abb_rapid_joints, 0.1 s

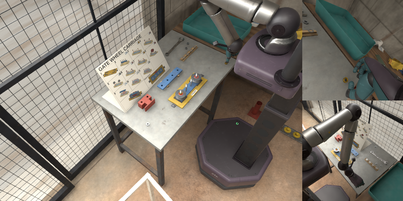R joints -4 83 -18 126 26 -43 52, 292 -175 843, -1 0 -100, 34 -94 0, 16, tips 17 26 106, 17 69 108, 6 44 74, -10 40 66, -21 40 60. Torso joints 886. Base. Camera -75 898 1883, 42 -42 -81, -76 -65 -6
MoveAbsJ [-4.0,83.4,-17.8,126.0,26.1,-43.3,52.1], vmax, fine, tool0;
g_MoveTo 15.8;
Set_thumb [16.8,25.6,106.1];
Set_index [17.3,68.7,107.7];
Set_middle [6.5,44.0,74.2];
Set_ring [-9.8,40.0,66.0];
Set_little [-21.1,39.5,59.8];
Set_torso [886.4];
Set_base [0.0,0.0,0.0];

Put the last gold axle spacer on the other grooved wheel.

MoveAbsJ [-3.6,87.6,-16.7,122.7,27.3,-44.6,52.6], vmax, fine, tool0;
g_MoveTo 16.2;
Set_thumb [16.7,25.6,106.1];
Set_index [17.3,68.8,107.7];
Set_middle [6.5,44.1,74.2];
Set_ring [-9.8,39.9,65.8];
Set_little [-21.7,39.6,59.5];
Set_base [0.2,0.0,0.0];
